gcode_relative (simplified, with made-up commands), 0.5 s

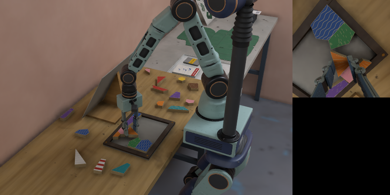R 347 170 49, 0 0 -100, 52 85 0, 35. Base. Camera -345 1352 1086, 39 -75 -54, -89 -46 -1

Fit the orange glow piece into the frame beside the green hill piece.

G91 G1 X1.2 Y0.2 Z-9.6 A0.0 B0.0 C0.0 S28.8
